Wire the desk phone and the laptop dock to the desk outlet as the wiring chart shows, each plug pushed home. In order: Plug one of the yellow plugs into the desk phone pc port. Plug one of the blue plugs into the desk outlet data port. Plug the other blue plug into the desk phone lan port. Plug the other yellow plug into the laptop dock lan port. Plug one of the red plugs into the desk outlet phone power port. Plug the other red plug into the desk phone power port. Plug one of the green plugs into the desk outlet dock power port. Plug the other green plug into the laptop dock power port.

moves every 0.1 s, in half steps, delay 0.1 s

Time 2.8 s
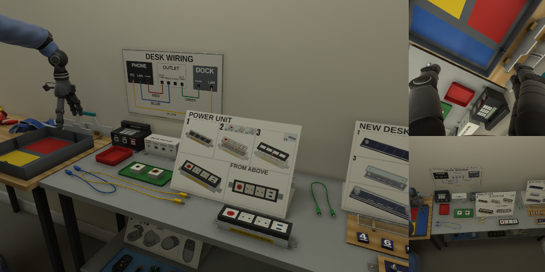C522 R349607570500600500502500600152t500408677i515590678m485590678e317493467

R499498501
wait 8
Rt500501500i500499500m500499500
Rt500509500i500491500m500491500
Rt500512500i500488500m500488500
Rt500511499i500489499m500489499
Rt500508499i500490499m500490499
Rt500507500i500489500m500489500
Rt500506500i500488500m500488500
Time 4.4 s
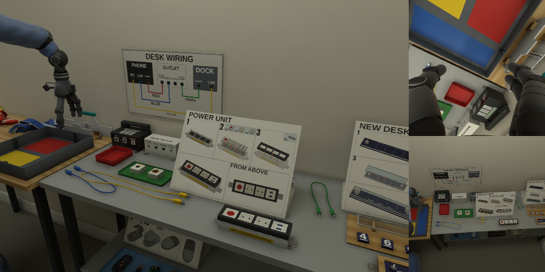C522 R349607570500600500502500600128t500423676i515574678m485574678e317493467

Rt500506500i500488500m500488500
Rt500507500i500488500m500488500
Rt500508500i500488500m500488500
Rt500508500i500488500m500488500
Rt500509500i500488498m500488498
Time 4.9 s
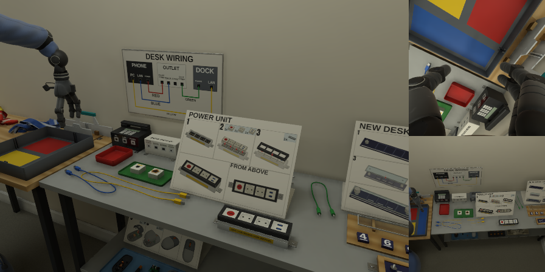C522 R349607570500600500502500600102t500432677i515557678m485557678e317493467

Rt500509500i500488493m500488493
Rt500510500i500488488m500488488
Rt500510500i500487485m500487485
Rt500510499i500489489m500489489
Rt500512491i500490494m500490494
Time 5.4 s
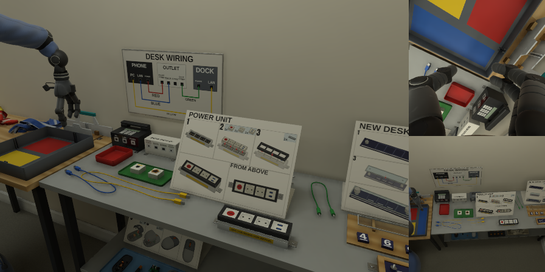C522 R349607570500600500502500600068t500447677i515537666m485537666e317493467

Rt500512486i500491498m500491498
Rt500511484i500488499m500488499
Rt500510490i500494500m500494500
Rt500508495i500495500m500495500
Rt500507499i500497500m500497500
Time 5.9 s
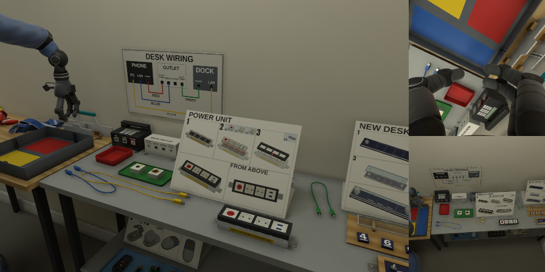C522 R349607570500600500502500600033t500466659i515522660m485522660e317493467

Rt500506500
Rt500506500
Rt500507500
hold
Rt500501500
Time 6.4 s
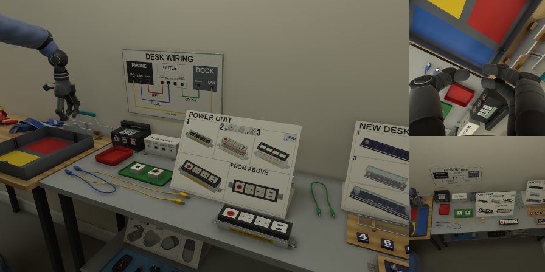C522 R349607570500600500502500600021t500475659i515519660m485519660e317493467

Rt500501499i500497499m500497499
Rt500502500i500499500m500499500
Rt500503499i500498499m500498499
Rt500502500i500501500m500501500
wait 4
R496496501
R494496503
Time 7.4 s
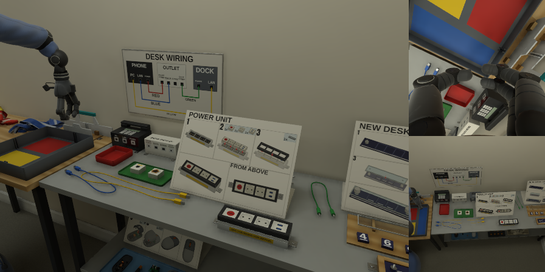C522 R349607570500600500502500600016t500480658i515518660m485518660e317493467

hold
hold
hold
R499496501
R499490501e503494503
R499480501e503486503
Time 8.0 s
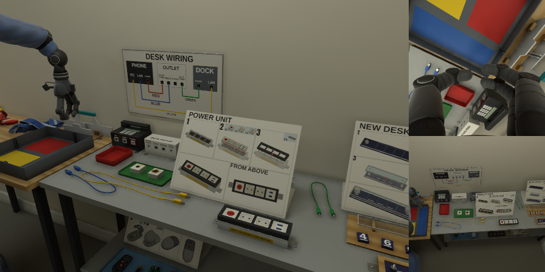C522 R348606570500600500502500600016t500480658i515518660m485518660e317493467

R497472503e503478503
R497466503e503472503
R499458501e501464501
R499450501e500460500
R499446501e499458501
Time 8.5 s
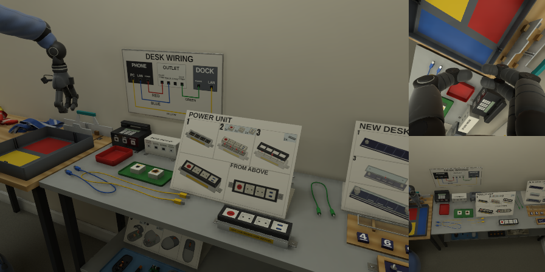C522 R349598570500600500502500600016t500480658i515518660m485518660e317485467

R499452501e500460503
R497460500e503464503
R497460503e504466501
R497458503e503464503
R499460501e503464503
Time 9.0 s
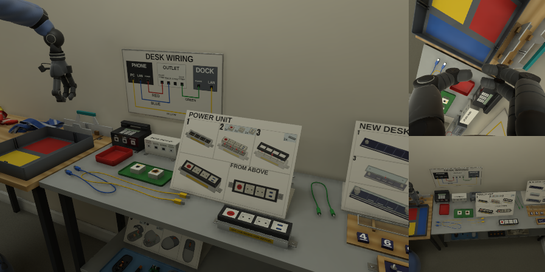C522 R349585570500600500502500600016t500480658i515518660m485518660e316473467

R497458500e503462503
R499454501e501462501
R497460503e503466503
R497464503e504468501
R499458501e503464503
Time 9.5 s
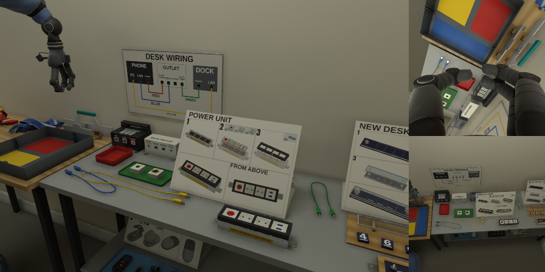C522 R348575570500600500502500600016t500480658i515518660m485518660e316462467

R499456501e501462501
R496458501e503464503
R496460501e504464501
R499458501e503462503
R499456501e503462503
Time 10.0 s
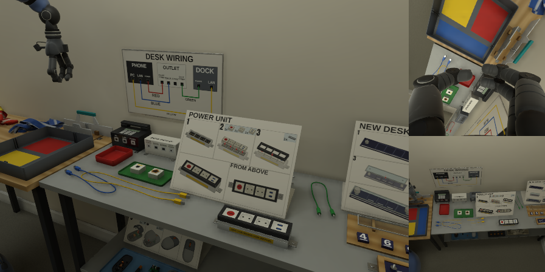C522 R348564570500600500502500600016t500480658i515518660m485518660e316451467

R497454503e501462501
R497456503e503464503
R497458503e503464503
R499456501e503462503
R497458500e503462503
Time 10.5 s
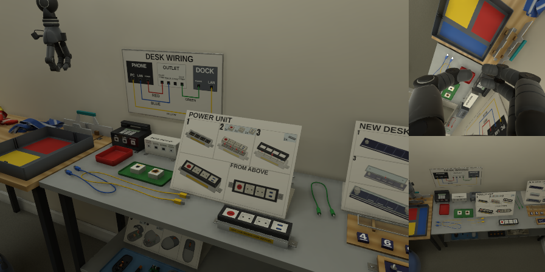C522 R349552570500600500502500600016t500480658i515518660m485518660e316440467

R496458501e503462503
R497456503e503462503
R497454503e503462503
R499456501e503462503
R499460501e503464503
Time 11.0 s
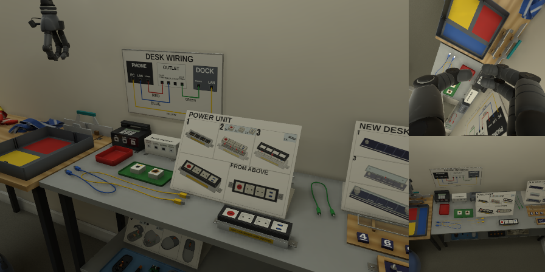C522 R348541570500600500502500600016t500480658i515518660m485518660e316429467

R497466503e506468503
R496476501e506474503
R497484503e504486501
hold
hold
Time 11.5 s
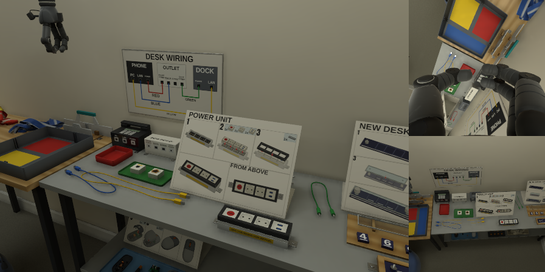C522 R349535570500600500502500600016t500480658i515518660m485518660e317420467

hold
hold
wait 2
B501498502
B502493506
B504488510
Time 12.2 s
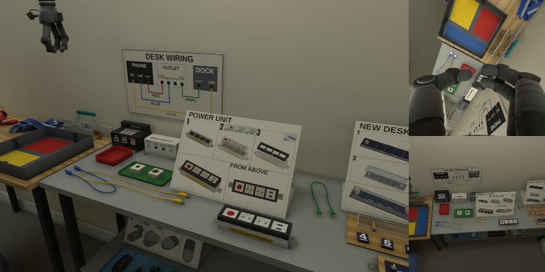C522 R348534570500600500502500600016t500480658i515518660m485518660e317420467

R499496496 B505484514
R499496496 B507479518
B509474522
B510470527
B511466530
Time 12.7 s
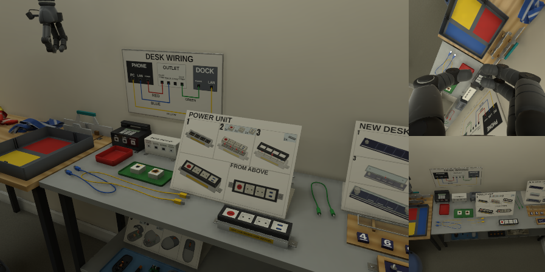C522 R348534570500600500495500600016t500480658i515518660m485518660e325420465

B513461533
B515457537
B516454540
B517451543
B519448546
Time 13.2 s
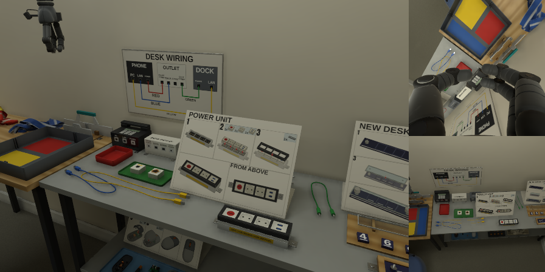C522 R347534569500600500481500598016t500480658i515518660m485518660e339420462

B520445548
B520443550
B521441552
B523439554
B523437555
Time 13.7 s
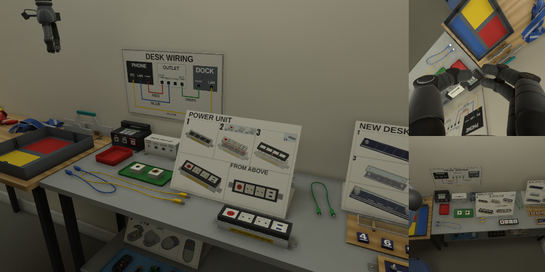C522 R346534568500600500465500594016t500480658i515518660m485518660e354420461

B523436556
B524436556
B524435557
B524435557
B523436556
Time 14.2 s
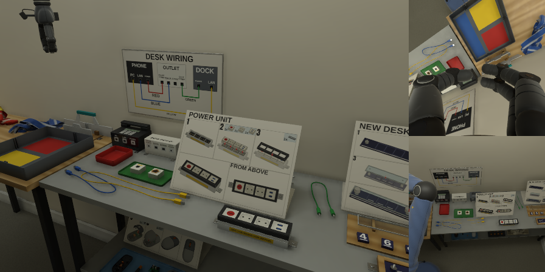C522 R345534567500600500444500583016t500480658i515518660m485518660e379420465

B523436556
B523438555
B523439553
B522441552
B520443550
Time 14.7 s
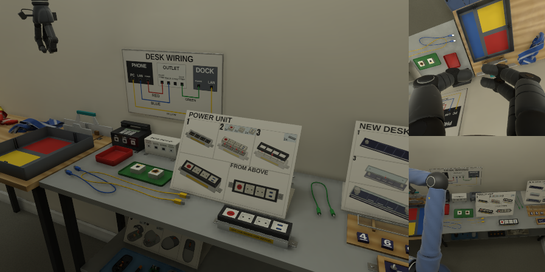C522 R344534566500600500430500571016t500480658i515518660m485518660e395420471

B519445548
B519448546
B518451543
B516454539
B514458537
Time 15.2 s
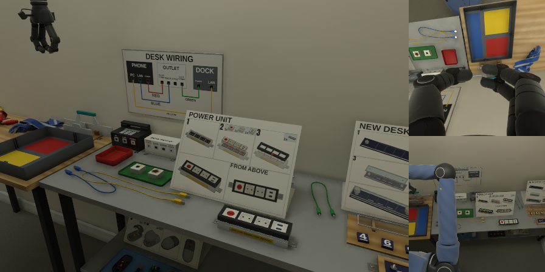C522 R343534565500600500418500558016t500480658i515518660m485518660e410420481

B513462533
B512466530
B510470526
B508475522
B507479518
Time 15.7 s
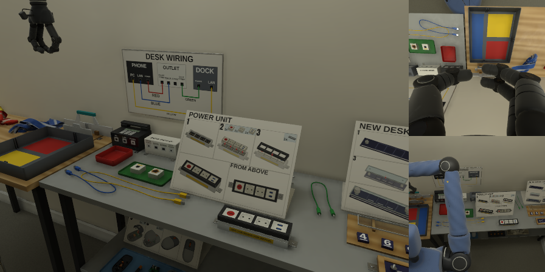C522 R343534564500600500412500547016t500480658i515518660m485518660e421420489

B506484514
B504489510
B502493506
hold
hold
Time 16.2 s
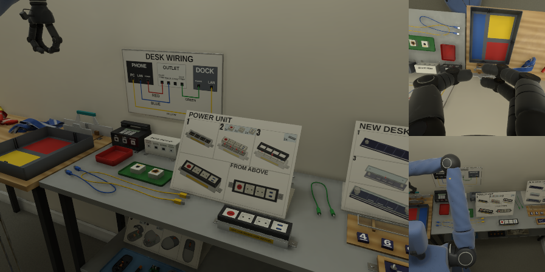C522 R343534563500600500410500543016t500480658i515518660m485518660e423420492

hold
hold
hold
R518514484500506500500
R539530469500510500500
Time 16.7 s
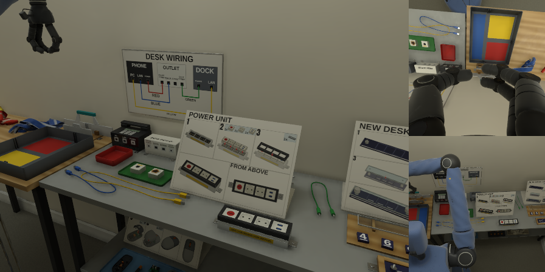C522 R343534563500600500410500543016t500480658i515518660m485518660e424420492

R556542457500514500500
R565548451500518500500e575526487
R570552446500518500500
R570552446500518500500
R572556444500520500500
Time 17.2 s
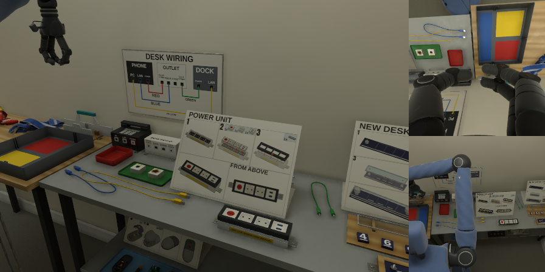C522 R358546552499600500416499555016t500480658i515518660m485518660e442426488

R570556446499520499500e575532475
R570556446499520499500
R570554446499522499500
R572554447499524499500e575540470
R573554446500526500500e572538464
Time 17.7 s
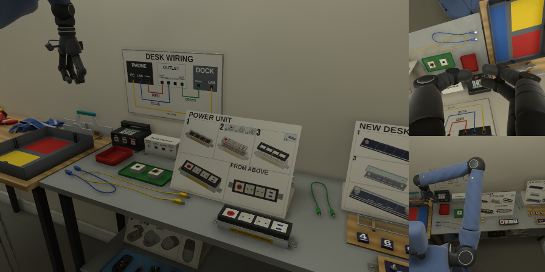C522 R378562537499600500429499570016t500480658i515518660m485518660e463436481

R570554446500528500500e572540461
R572556444499528499500e570544460
R570554446499530499500e569546458
R572554447501532499500e569546453
R573554446501530499500e567546449
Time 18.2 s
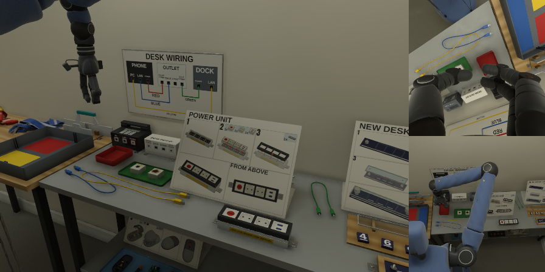C522 R399577523499600500450500586016t500480658i515518660m485518660e483446470

R572556444499530499500e566548447
R570554446499532499500e563548444
R570556446499532499500e562548440
R570554446500530500500e562548432
R570554446500530500500e559548429
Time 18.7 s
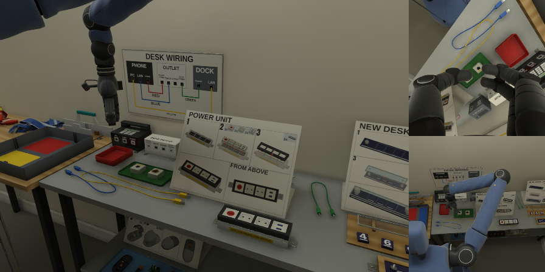C522 R419593508500600500477500597016t500480658i515518660m485518660e500459455

R573554446501528499500e555546425
R572554447501526499500e550548423
R570554446499526499500e556570415
R570554446499524499500e556584406
R570556446500522500500e547570403
